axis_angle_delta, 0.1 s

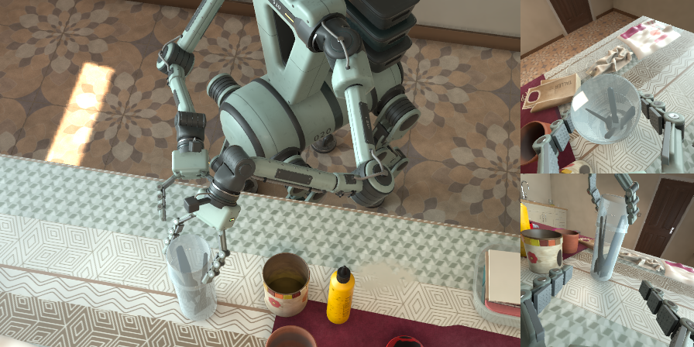R 592 330 113, 52 84 -18, 85 -53 0, 116. L 677 472 213, 69 22 -69, 30 -95 0, 96. Camera 978 1237 1781, -29 -46 -84, -83 56 -2

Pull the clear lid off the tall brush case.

right position: 0.0 0.0 0.0
left position: 0.0 0.0 0.0; rotation: -0.24 -0.88 -0.41 0.1; gripper: 8.5
